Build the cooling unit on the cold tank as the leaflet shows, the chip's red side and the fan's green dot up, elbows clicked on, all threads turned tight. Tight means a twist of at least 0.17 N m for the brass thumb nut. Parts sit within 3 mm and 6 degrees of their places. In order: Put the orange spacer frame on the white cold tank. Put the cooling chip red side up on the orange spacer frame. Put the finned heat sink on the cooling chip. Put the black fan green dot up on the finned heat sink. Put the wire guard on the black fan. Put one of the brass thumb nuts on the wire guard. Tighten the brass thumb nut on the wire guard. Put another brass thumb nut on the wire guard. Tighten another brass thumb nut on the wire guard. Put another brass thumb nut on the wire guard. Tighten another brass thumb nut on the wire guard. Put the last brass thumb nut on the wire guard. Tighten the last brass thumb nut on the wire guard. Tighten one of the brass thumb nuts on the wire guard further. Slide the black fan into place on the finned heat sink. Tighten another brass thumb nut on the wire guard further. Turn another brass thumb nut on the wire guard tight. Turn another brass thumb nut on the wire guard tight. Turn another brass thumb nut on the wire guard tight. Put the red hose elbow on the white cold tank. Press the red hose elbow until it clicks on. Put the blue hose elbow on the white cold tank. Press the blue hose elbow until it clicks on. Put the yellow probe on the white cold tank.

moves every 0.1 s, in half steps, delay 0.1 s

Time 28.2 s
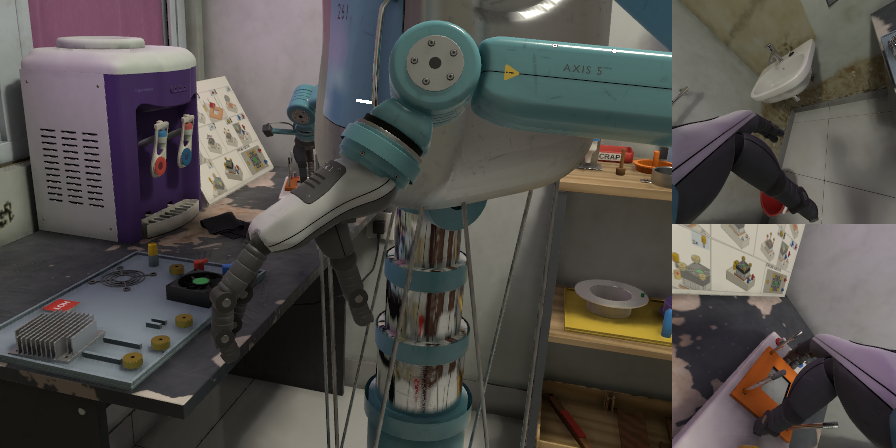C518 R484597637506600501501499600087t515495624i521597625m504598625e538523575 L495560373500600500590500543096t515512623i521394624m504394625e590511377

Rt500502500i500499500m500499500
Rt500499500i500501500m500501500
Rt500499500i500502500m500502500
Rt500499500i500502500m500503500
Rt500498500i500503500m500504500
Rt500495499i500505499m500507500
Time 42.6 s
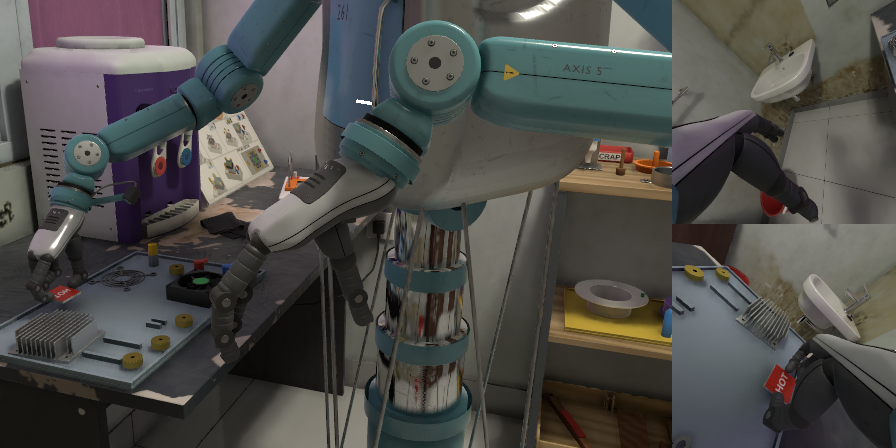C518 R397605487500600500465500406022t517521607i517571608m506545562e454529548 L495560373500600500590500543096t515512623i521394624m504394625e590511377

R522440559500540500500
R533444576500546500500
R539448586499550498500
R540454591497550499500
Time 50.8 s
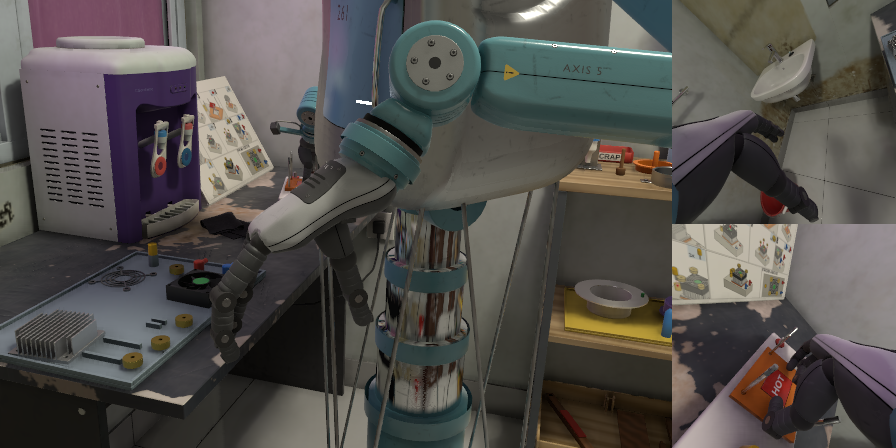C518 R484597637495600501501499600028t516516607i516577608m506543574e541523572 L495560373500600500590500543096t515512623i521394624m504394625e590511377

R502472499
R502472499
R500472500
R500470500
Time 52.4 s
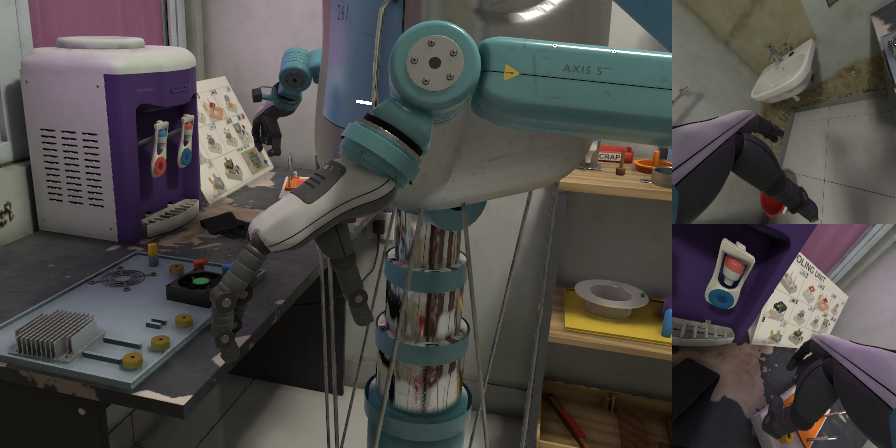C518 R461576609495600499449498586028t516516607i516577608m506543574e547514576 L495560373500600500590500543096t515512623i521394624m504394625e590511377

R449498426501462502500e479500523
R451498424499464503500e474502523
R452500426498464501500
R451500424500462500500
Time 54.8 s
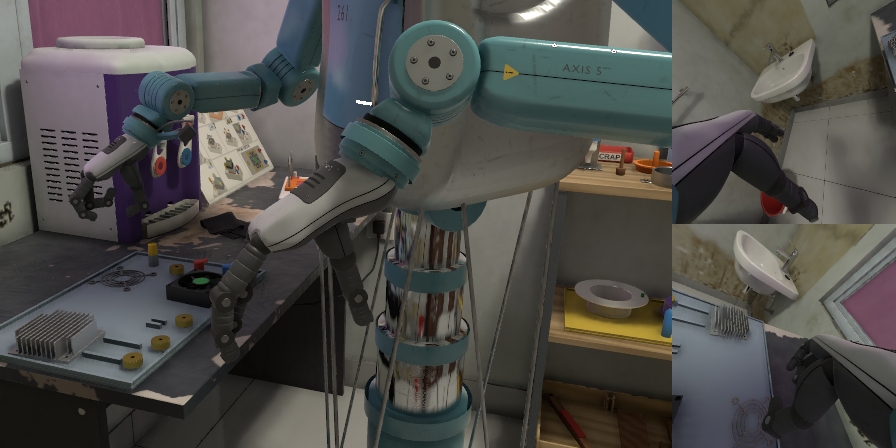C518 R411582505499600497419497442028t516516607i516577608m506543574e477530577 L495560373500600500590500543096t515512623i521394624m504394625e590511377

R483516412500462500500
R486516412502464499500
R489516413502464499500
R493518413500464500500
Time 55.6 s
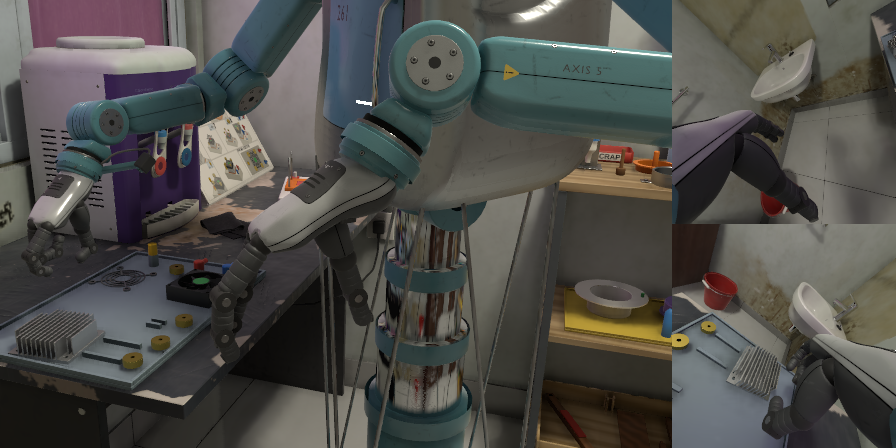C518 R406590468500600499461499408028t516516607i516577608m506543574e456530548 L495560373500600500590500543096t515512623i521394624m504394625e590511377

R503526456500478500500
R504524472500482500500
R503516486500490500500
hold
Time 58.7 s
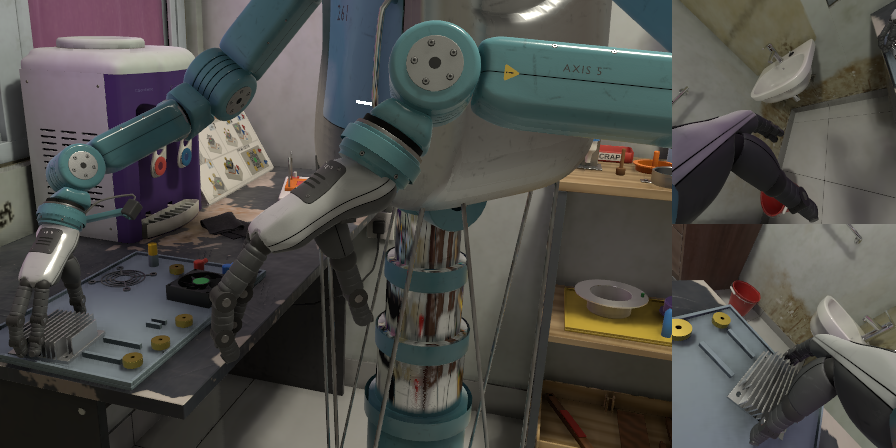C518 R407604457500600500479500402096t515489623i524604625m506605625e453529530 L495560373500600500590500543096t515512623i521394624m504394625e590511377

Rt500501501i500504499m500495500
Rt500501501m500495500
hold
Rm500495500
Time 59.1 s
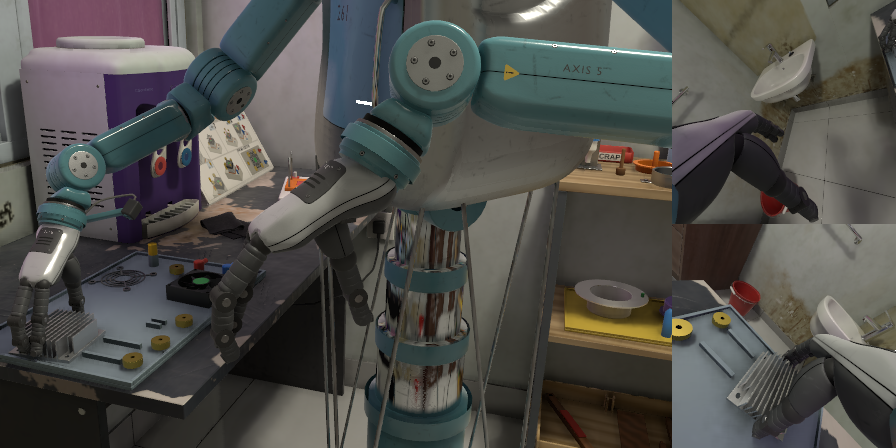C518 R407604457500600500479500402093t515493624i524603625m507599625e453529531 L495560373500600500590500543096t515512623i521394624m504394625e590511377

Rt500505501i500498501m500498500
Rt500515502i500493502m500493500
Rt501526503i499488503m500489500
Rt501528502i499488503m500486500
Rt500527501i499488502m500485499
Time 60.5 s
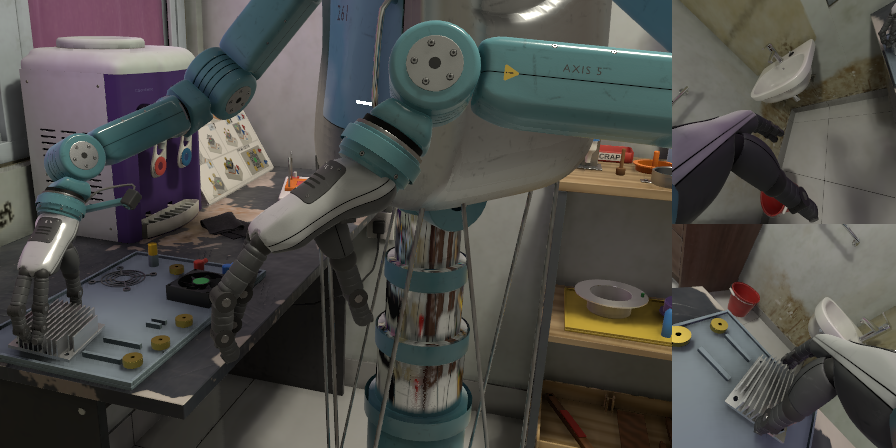C518 R407600457500600500479500402084t514497625i522596627m507596625e453529533 L495560373500600500590500543096t515512623i521394624m504394625e590511377

R509454541500508500500
R512450558502508499500
R514450569502508499500
R515452573499508498500
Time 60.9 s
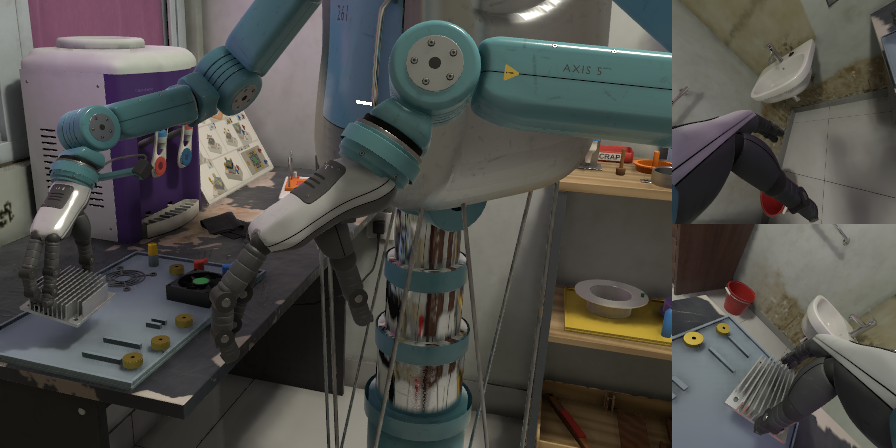C518 R409590467500600501473501404084t515497625i522596627m507596625e454529546 L495560373500600500590500543096t515512623i521394624m504394625e590511377

R513458570499508498500
R513464563500508500500
R511470552500506500500
R508476544502504499500
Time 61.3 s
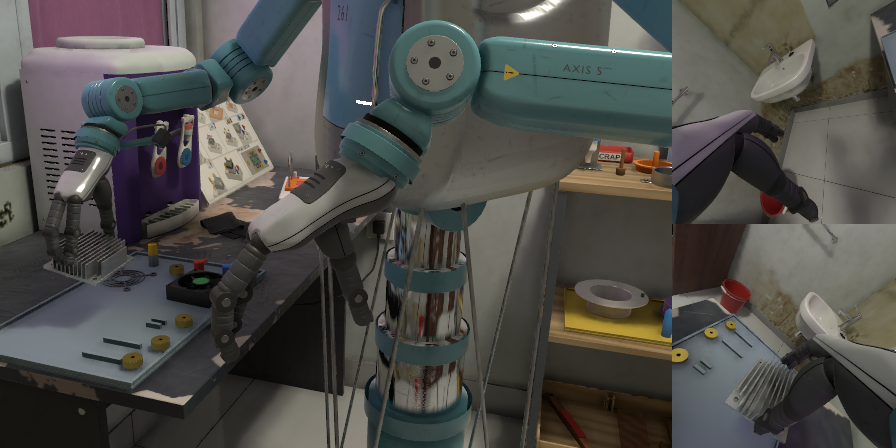C518 R412581482500600500468500405084t515497625i522596627m507596625e457527563 L495560373500600500590500543096t515512623i521394624m504394625e590511377

R504486526t502527501i501495501m498486499
R503494508
hold
hold
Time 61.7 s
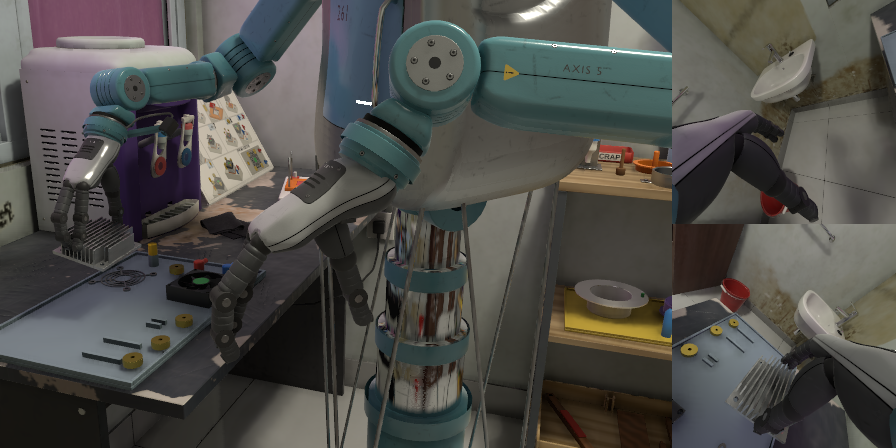C518 R413579486500600501467501406084t515497625i522597627m507596625e458524569 L495560373500600500590500543096t515512623i521394624m504394625e590511377

hold
Re519520488
Re538538474
R500500500e546546464
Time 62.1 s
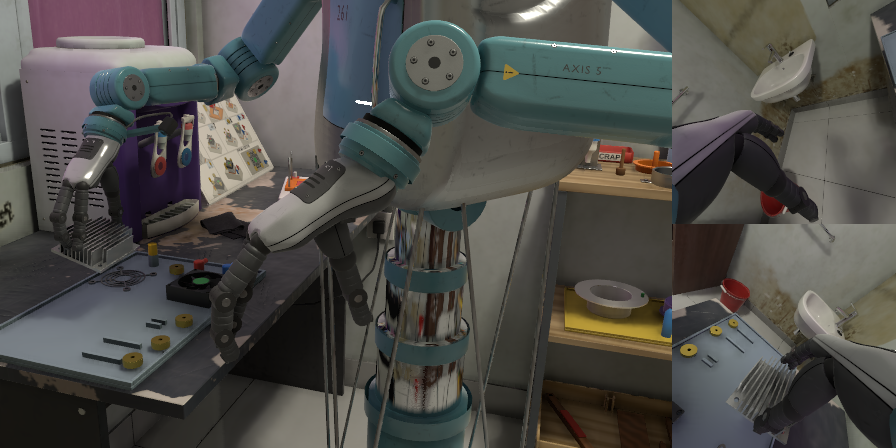C518 R413579486500600501467501406084t516497625i523597627m506596625e459526568 L495560373500600500590500543096t515512623i521394624m504394625e590511377

Re545544458
R500500500500500500500t500527501i501495501m500486500e546542453
Re545538447
Ri499493501m501487499e543534440
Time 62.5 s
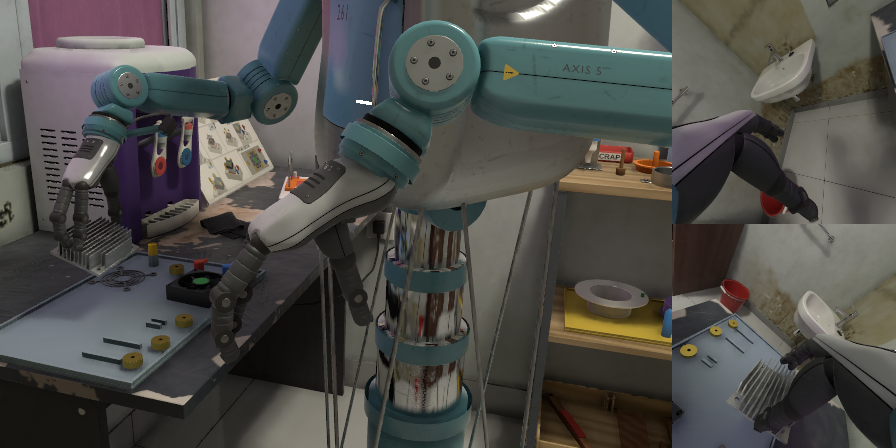C518 R412579486501600500467500406064t516510626i524591628m505588625e469535559 L495560373500600500590500543096t515512623i521394624m504394625e590511377

R500502500t501512497i499494499m501494499e541530437
Rt499506498i500507498m501498500e536524436
Rt499507499i501514497m500496501
Rt499502500i501511497m500496501
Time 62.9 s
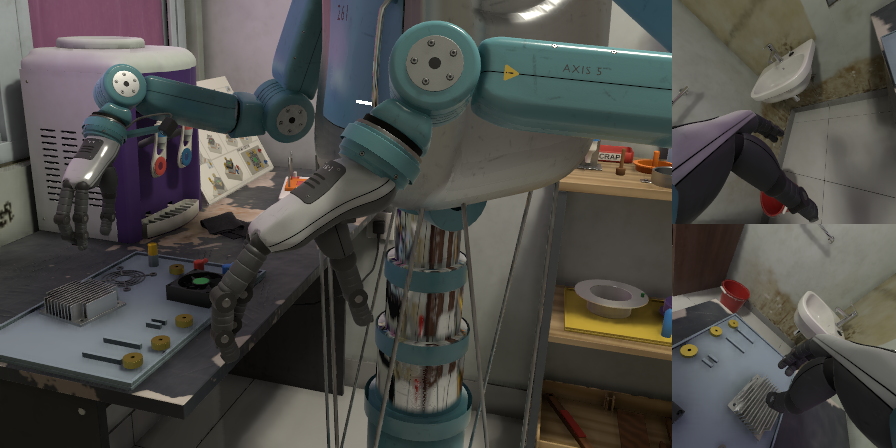C518 R412579486501600500467500406042t516528624i523588628m507580625e478542546 L495560373500600500590500543096t515512623i521394624m504394625e590511377

Rt500502500m500495500
R500500500t500503500i500499499m500495500
Ri500497500m500495500
Ri500496500m500495500
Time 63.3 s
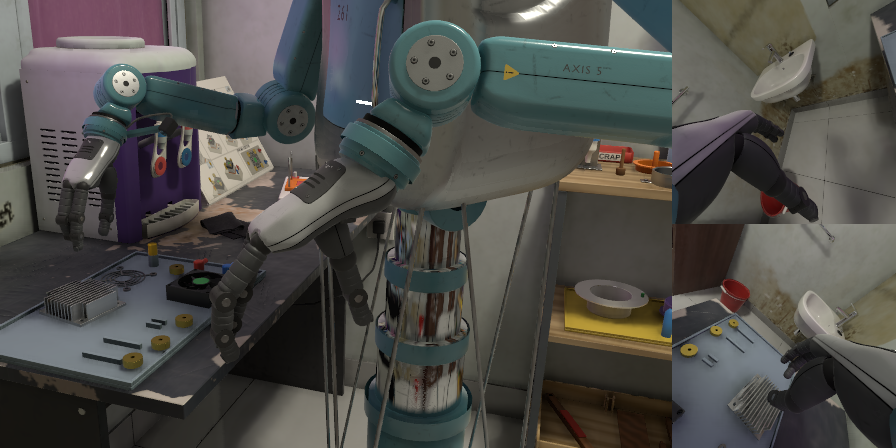C518 R412579487500600501467501406039t515531625i524596625m506575625e478542545 L495560373500600500590500543096t515512623i521394624m504394625e590511377

R503492517t500502500i500496500m500495500e509502506
R506484536t500503500i500496500m500495500
R506488529t500503500i500496500m500495500
Rt500503500i500496500m500495500
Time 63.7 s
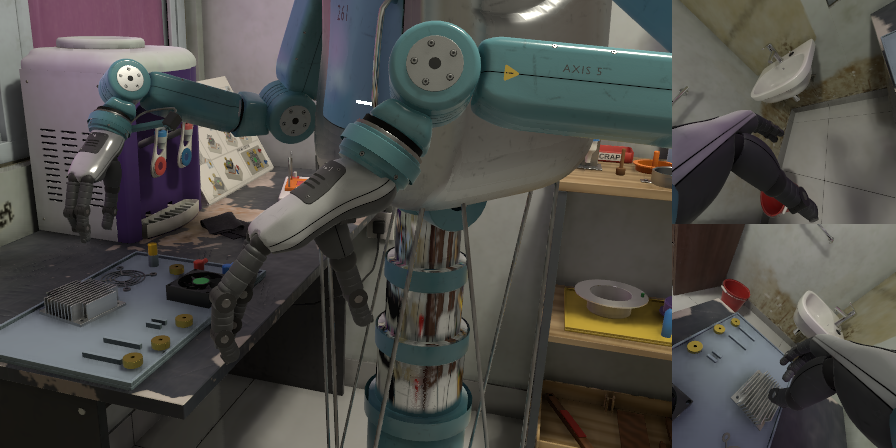C518 R413577491500600501466501406031t515534625i524591626m506569625e479542547 L495560373500600500590500543096t515512623i521394624m504394625e590511377

R500500500t500503500i500496500m500495500
Rt500504500i500496500m500495500
Rt500504500i500496500m500495500
Rt500504500i500496500m500495500
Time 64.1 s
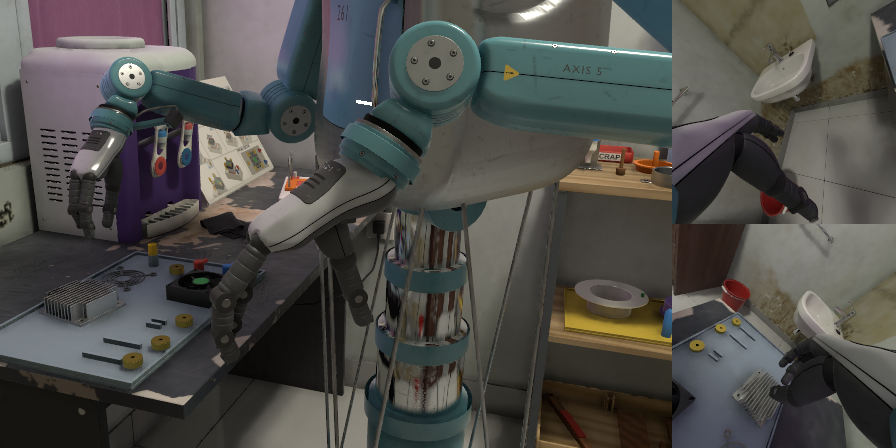C518 R413577491500600501467501406022t515538625i524586626m506563625e480542548 L495560373500600500590500543096t515512623i521394624m504394625e590511377

Rt500504500i500496500m500495500
Rt500504500i500496500m500495500
Ri500495500m500494500
Ri500495500m500494500
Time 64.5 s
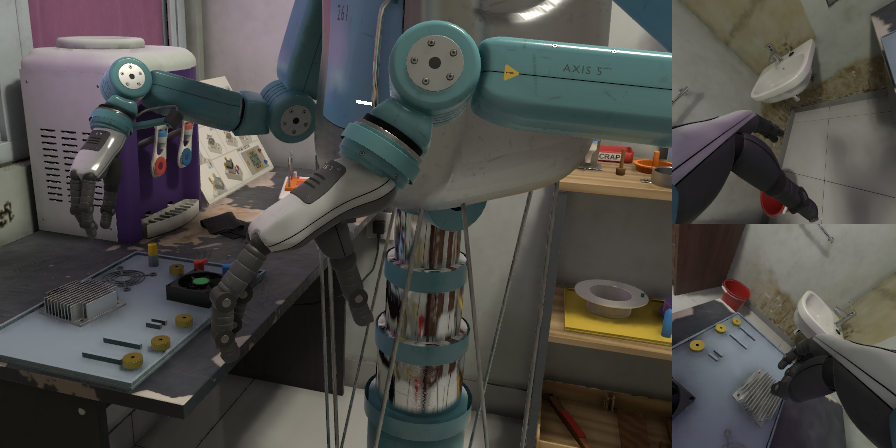C518 R413577491500600501467501406012t516542625i523581626m506557626e480542548 L495560373500600500590500543096t515512623i521394624m504394625e590511377

Ri500495500m500495500
Ri500495500
Ri500495500
Ri500495500m500498499
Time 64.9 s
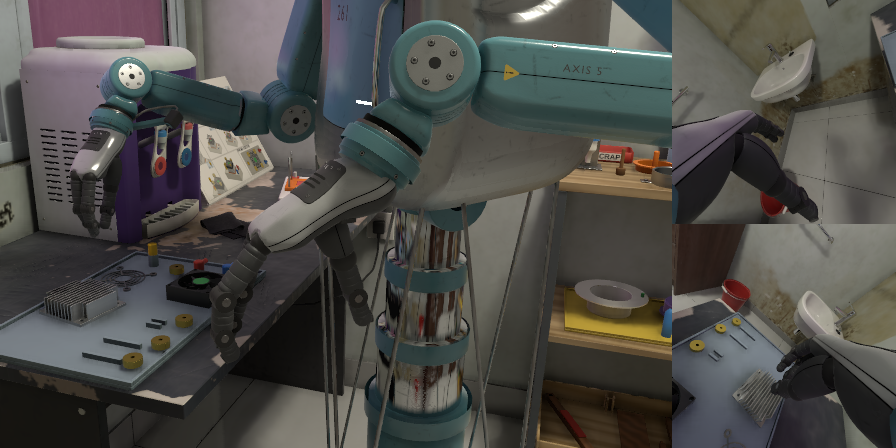C518 R413577491500600501467501406006t516542625i523575626m506552626e480542548 L495560373500600500590500543096t515512623i521394624m504394625e590511377

R500496500t500489499i500488500m500510499
R500486500t500483499i500495500m500516499
R500480500t500479500i500503500m500521500
R496480498500502500500t499479500i500513500m500520500
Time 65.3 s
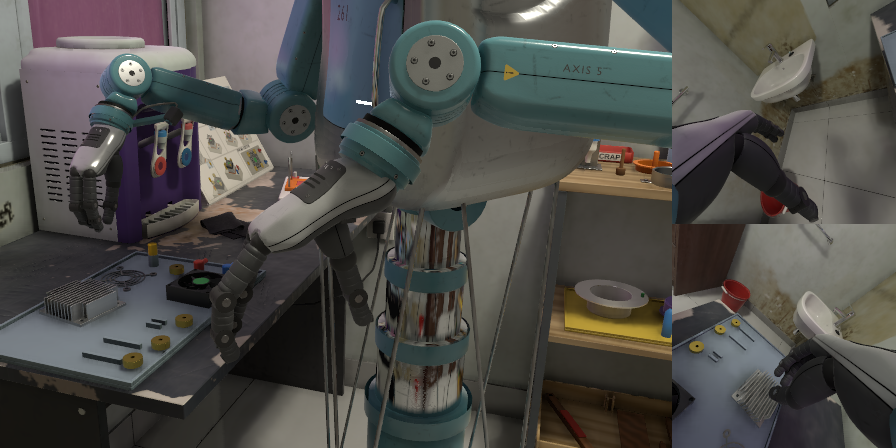C518 R413575491500600501467501406017t516532624i524566626m507563625e479542548 L495560373500600500590500543096t515512623i521394624m504394625e590511377

R489498493500504500500t500480500i500517500m500519500
R482528485500508500500t500481500i500518500m500518500
R477554481500510500500t500481500i500518500m500518500
R474566481498512501500t500481500i500518500m500518500e494500487
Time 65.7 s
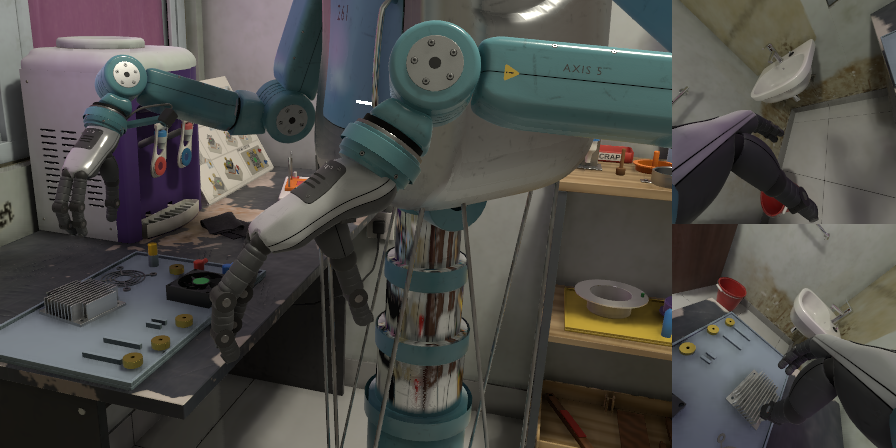C518 R411578489501600501463501407063t515508625i524586626m507586625e478542546 L495560373500600500590500543096t515512623i521394624m504394625e590511377

R476564484498512501500t500482498i500514499m500517500e490498495
R481558488500510500500i500511498m500512500e490498492
R485550491500508500500
R490542492499506503500
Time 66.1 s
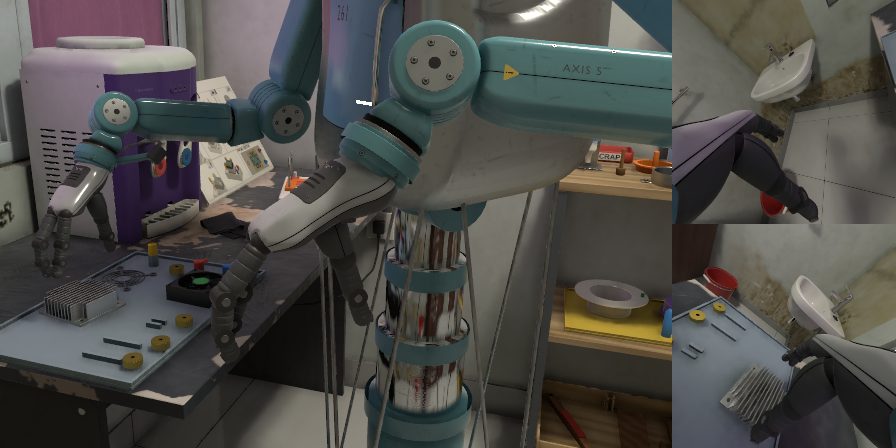C518 R406591486501600500455501410096t515488623i524603625m507605626e476542543 L495560373500600500590500543096t515512623i521394624m504394625e590511377

R495528496499504503500e497498499
R497514499e497498507
hold
hold
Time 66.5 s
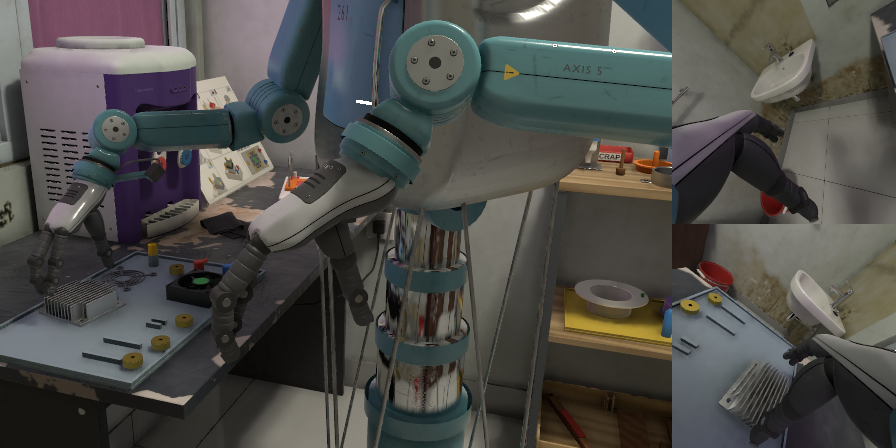C518 R405596485500600500453500412096t515488623i524606624m507606626e475541542 L495560373500600500590500543096t515512623i521394624m504394625e590511377

hold
hold
R501514502
R503528501500502500500
R502532499
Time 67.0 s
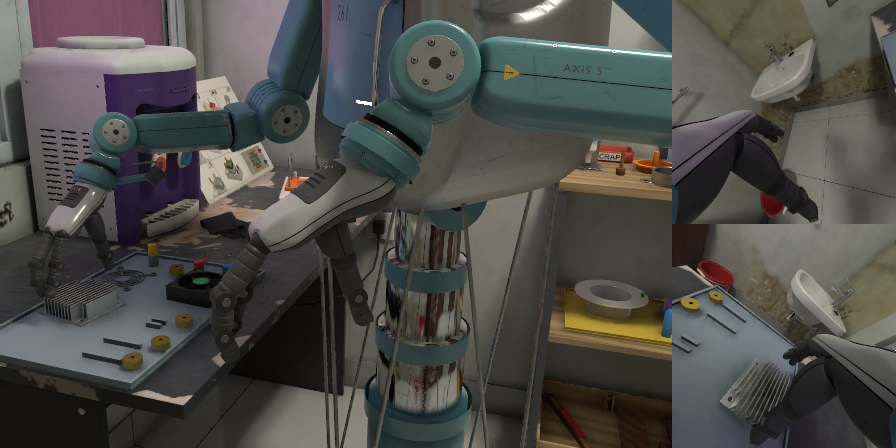C518 R405598486500600500453500412096t515488623i524606624m507606626e475541542 L495560373500600500590500543096t515512623i521394624m504394625e590511377

R500530500
R500524500
R500518500e493496504
hold
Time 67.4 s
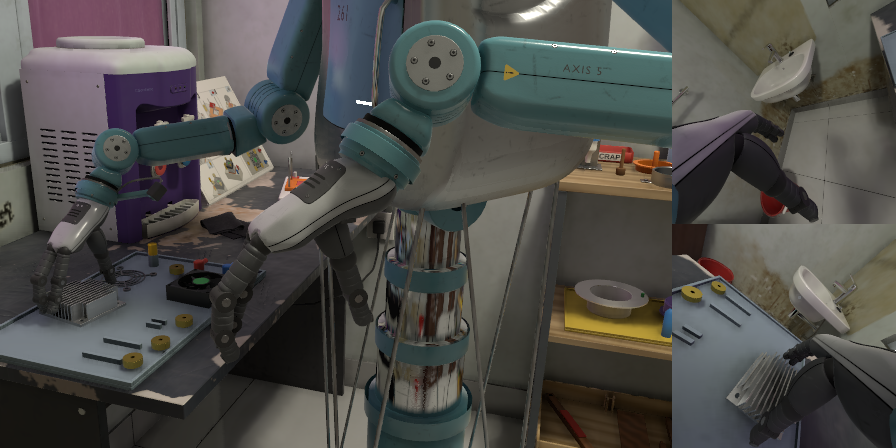C518 R405604485500600500452500412096t515488623i524606624m507606626e475542541 L495560373500600500590500543096t515512623i521394624m504394625e590511377

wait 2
Rt500503501i500497501m500497500
Rt500505501i500495501m500495499
Rm500495500
Rt500505501i500494500m500495500
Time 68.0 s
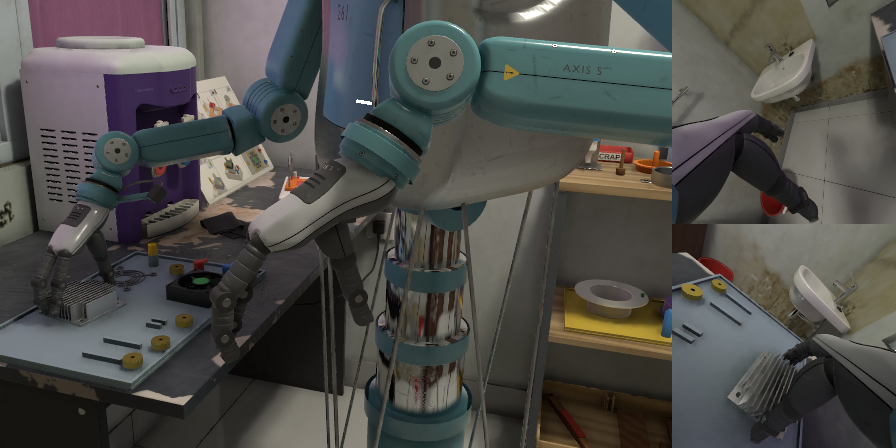C518 R405604485500600500452500412096t515491624i524602625m507603625e475541542 L495560373500600500590500543096t515512623i521394624m504394625e590511377

Rt500506500i500495500m500494500
Rt500506500i500495500
Rt500501500i500500501m500495500
Rt500505501i500496501m500497500
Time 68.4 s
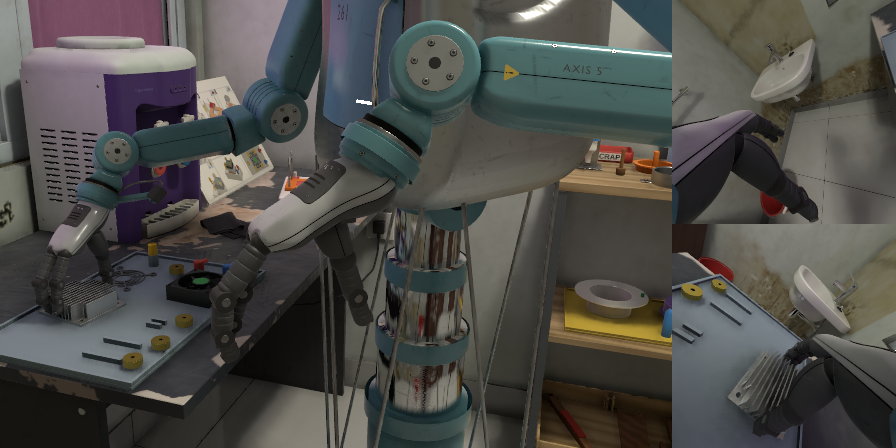C518 R405604485500600500452500412087t515495624i524598625m507598625e475541542 L495560373500600500590500543096t515512623i521394624m504394625e590511377

R500500500t500517502i500491501m500493500
Rt500528502i499486501m500488500
Rt501530501i499486501m500487500
Rt501530500i499485501m499486500
hold
Rt501528500i499484501
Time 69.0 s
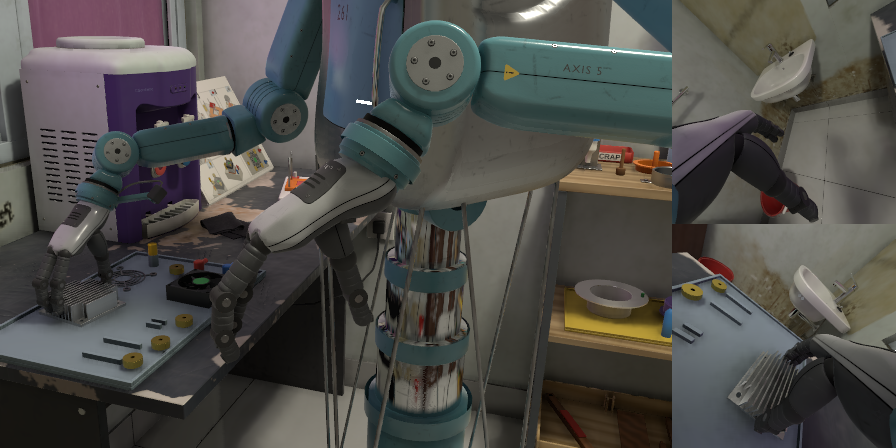C518 R405604485500600500452500412084t515498625i524597625m506597625e475541542 L495560373500600500590500543096t515512623i521394624m504394625e590511377

Rm500485499
hold
R500492500
R500482500
R500474500
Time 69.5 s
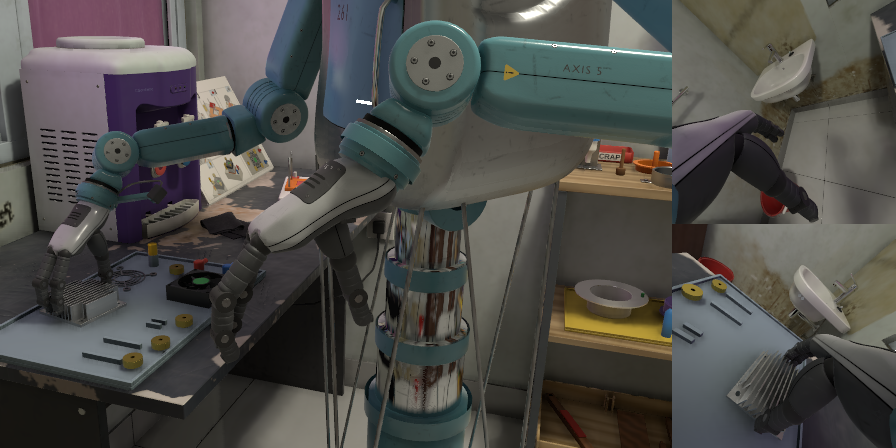C518 R405604485500600500452500412084t515498625i524597625m506596625e475541542 L495560373500600500590500543096t515512623i521394624m504394625e590511377

R501470502
R500456507
R499442517
R500430538
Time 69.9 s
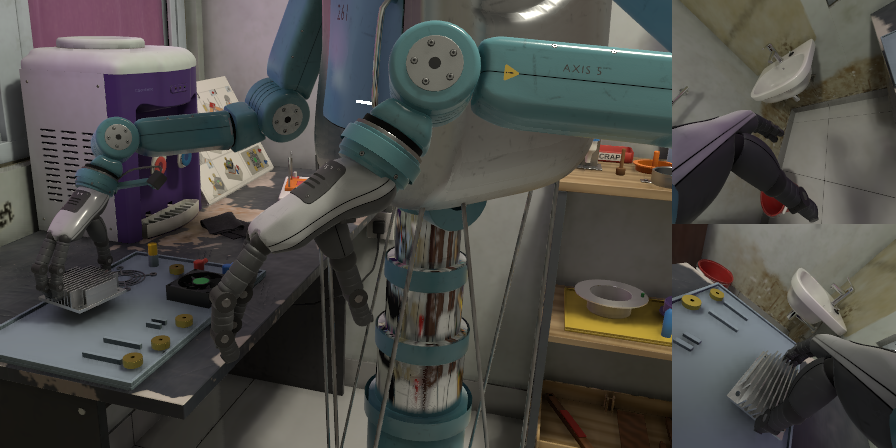C518 R405597486500600500452500412084t515498625i524597625m506596625e475541544 L495560373500600500590500543096t515512623i521394624m504394625e590511377

R504428559501502497500
R506432578501506497500
R511440590500510500500
R516448594500516500500e538492561
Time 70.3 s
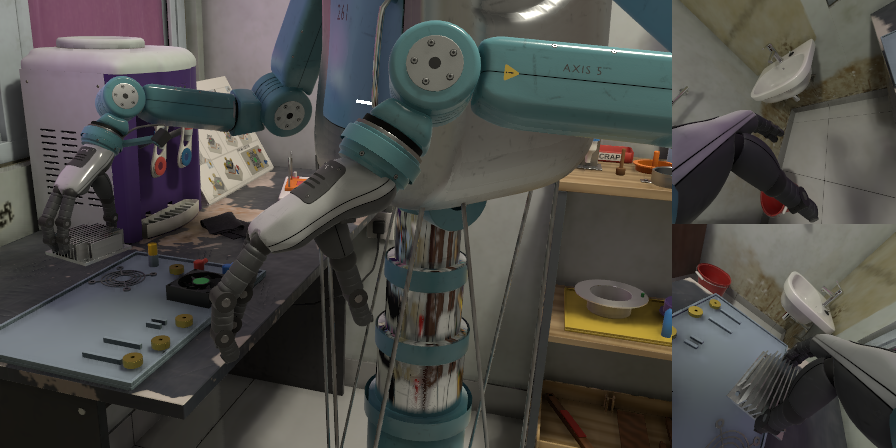C518 R406583498500600500451501413084t515498625i524597625m506596625e477540555 L495560373500600500590500543096t515512623i521394624m504394625e590511377

R521456598499520498500e545492557
R523462598499520498500
R527466601500520500500
R532470600502520499500
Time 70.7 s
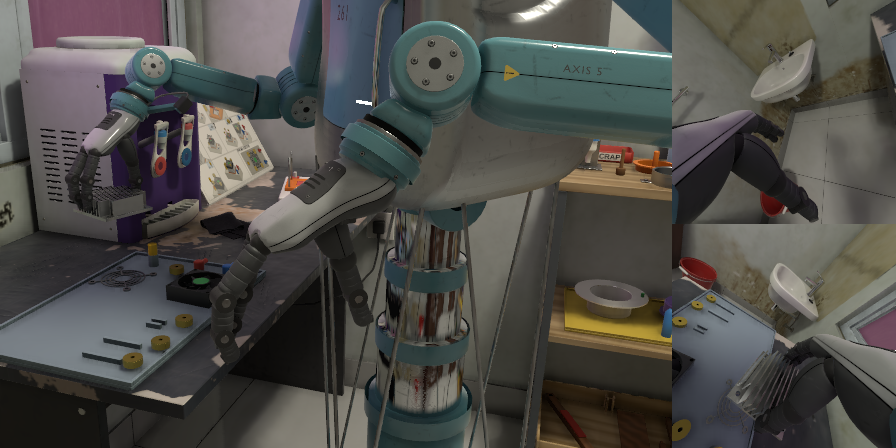C518 R410573519500600499440500420084t515498625i524597625m506596625e486538568 L495560373500600500590500543096t515512623i521394624m504394625e590511377

R533472599502520499500
R537474597500520500500e563482537
R539478598500520500500e566482527
R542480599502520499500
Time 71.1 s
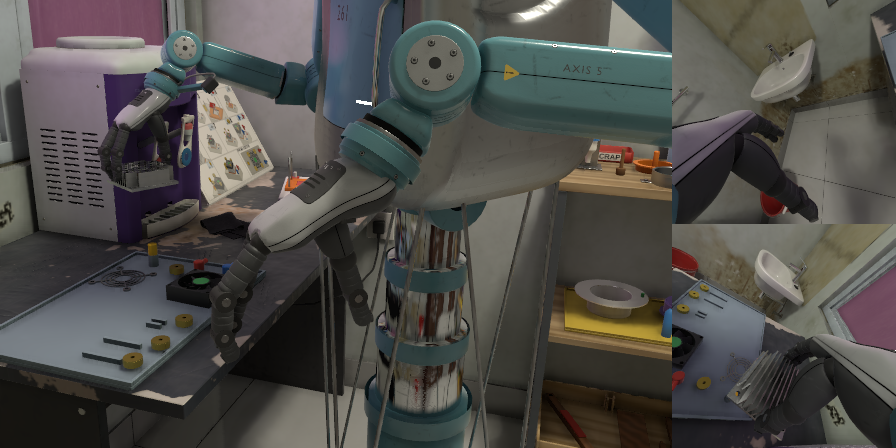C518 R417566540500600499428500430084t515498625i524597625m506596625e499533578 L495560373500600500590500543096t515512623i521394624m504394625e590511377

R545482599502520499500
R548484597502520499500
R550486596500520500500
R551486593500520500500
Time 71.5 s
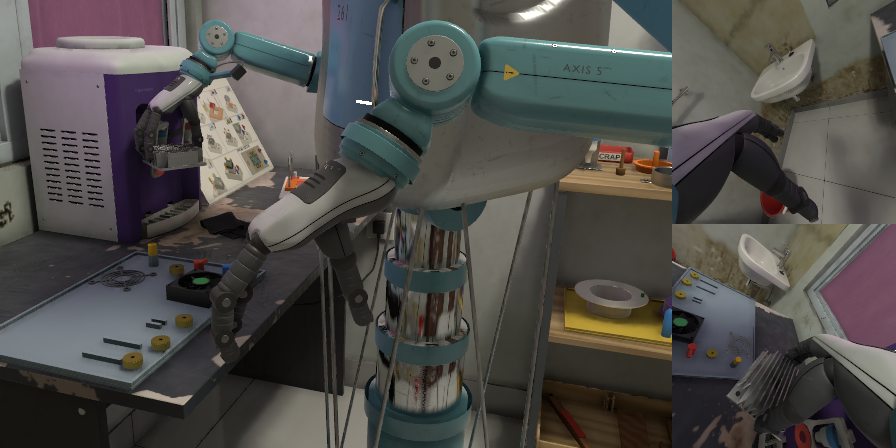C518 R426563561500600500419500442084t515498625i524597625m506596625e514528583 L495560373500600500590500543096t515512623i521394624m504394625e590511377

R553488594502520499500e557482498
R555490593501520497500
R557492592499520498500
R560494590500520500500
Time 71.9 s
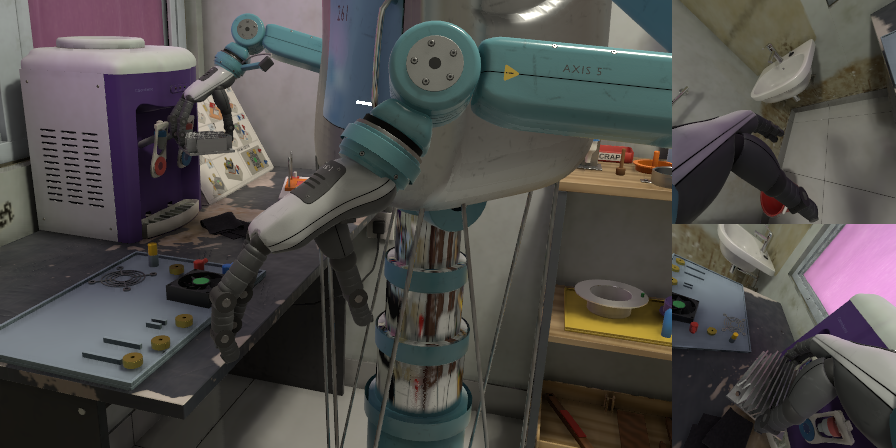C518 R438560582500600500411500455084t515498625i524597625m506596625e526524583 L495560373500600500590500543096t515512623i521394624m504394625e590512377

R563496590502520499500
R565498589502520499500
R565500587502520499500
R569502585500522500500
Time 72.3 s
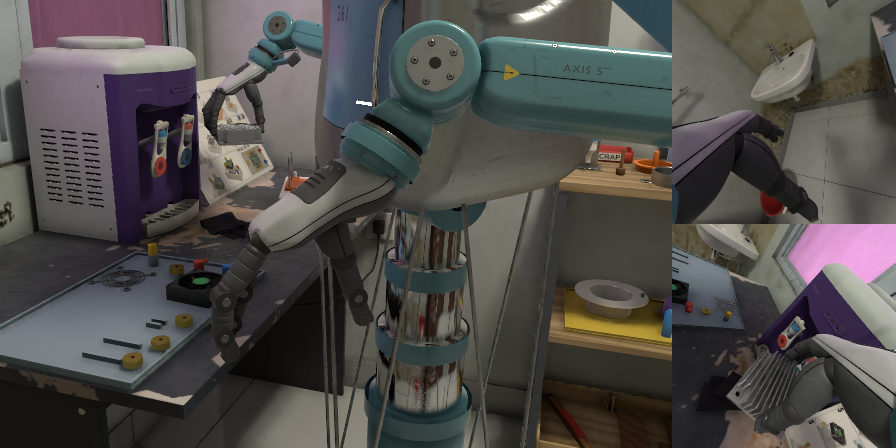C518 R451559601500600499405500468084t515498625i524597625m506596625e536519582 L495560373500600500590500543096t515512623i521394624m504394625e590511377

R569504585500522500500
R569508582502520499500
R569510577502518499500
R566514569500518500500
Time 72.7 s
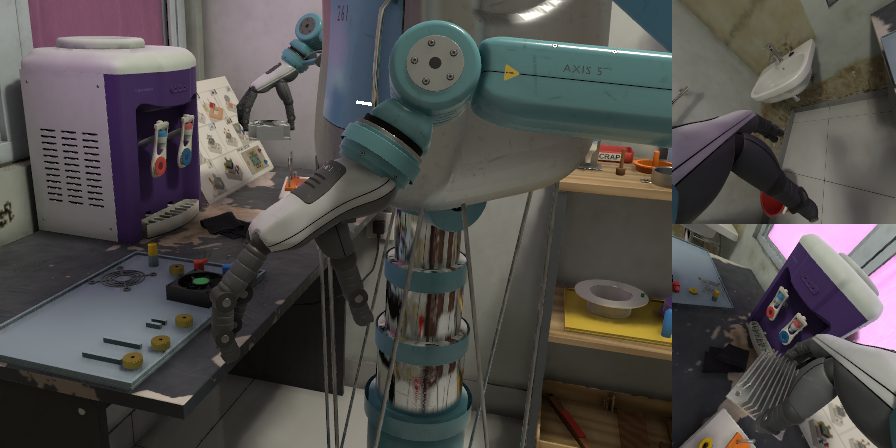C518 R466560620500600499401500483084t515498625i524597625m506596625e542516580 L495560373500600500590500543096t515512623i521394624m504394625e590511377

R562520563500518500500
R553524552501516497500
R541528540501512497500
R528530527502510499500
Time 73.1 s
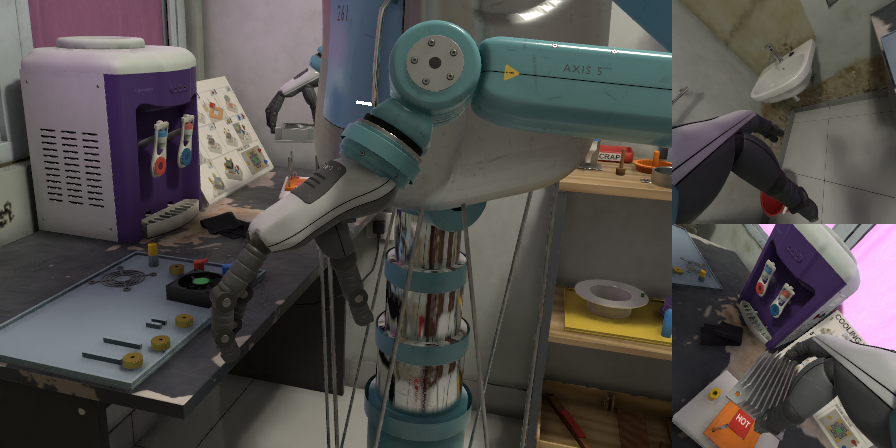C518 R479564633500600499400500496084t515498625i524597625m506596625e543514580 L495560373500600500590500543096t515512623i521394624m504394625e590512377

R517530516502508499500
R509520506
hold
hold
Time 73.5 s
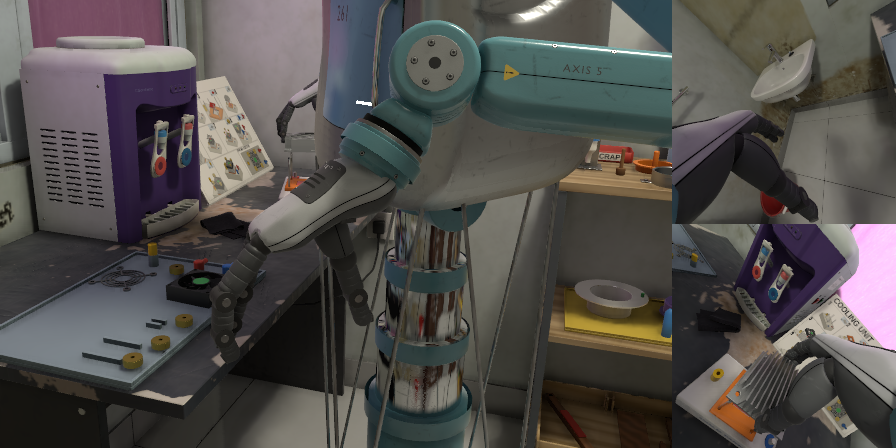C518 R483570637501600500400501502084t515498625i524597625m506596625e543515580 L495560373500600500590500543096t515512623i521394624m504394625e590512377

hold
Rt502528500
hold
hold
R500500500
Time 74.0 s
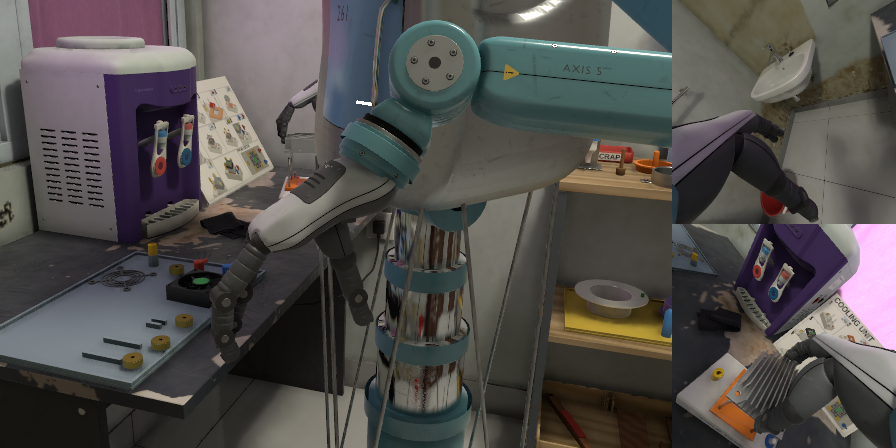C518 R483570637501600500400501502084t516498625i524597625m506596625e543516580 L495560373500600500590500543096t515512623i521394624m504394625e590512377

R499502503499496503500
R499504503
R499506503
R500510500
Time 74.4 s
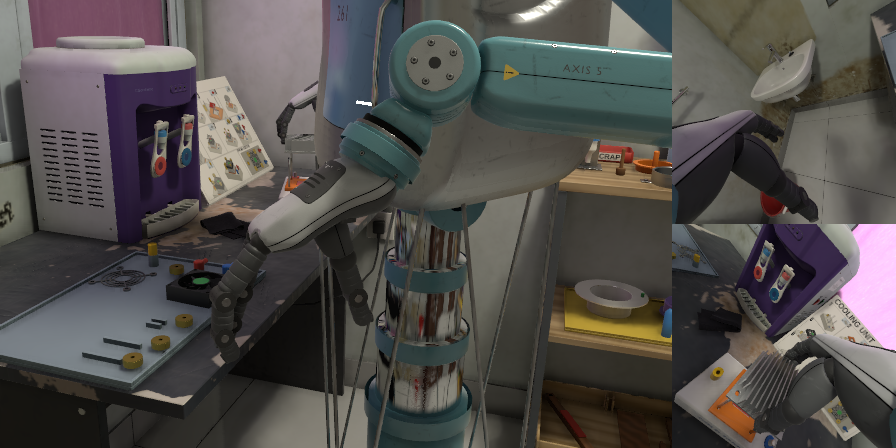C518 R483571638500600499400500500084t516498625i524597625m506596625e542516580 L495560373500600500590500543096t515512623i521394624m504394625e590512377

R500510500
R500510500
R500510500
R500510500
